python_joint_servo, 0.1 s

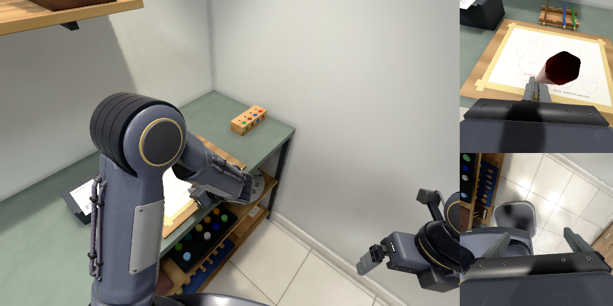R joints -16 -21 -8 126 -23 79 13, 241 -271 165, 0 0 -100, 0 -100 0, 110. L joints -35 40 -13 118 -71 66 146, 432 217 43, 29 71 -64, 92 -39 0, 6. Torso joints 451. Base. Camera 51 16 627, 69 14 -71, 20 -98 0
right.servo_j([-0.275, -0.373, -0.145, 2.193, -0.406, 1.387, 0.231])
right.gripper.move(0.110)
left.servo_j([-0.615, 0.697, -0.221, 2.053, -1.242, 1.155, 2.541])
left.gripper.move(0.006)
torso.move(0.451)
base.move(0.000, 0.000, 0.000)

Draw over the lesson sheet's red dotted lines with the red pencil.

left.servo_j([-0.601, 0.643, -0.247, 2.131, -1.286, 1.127, 2.562])
left.gripper.move(0.000)
base.move(0.000, 0.000, -0.001)
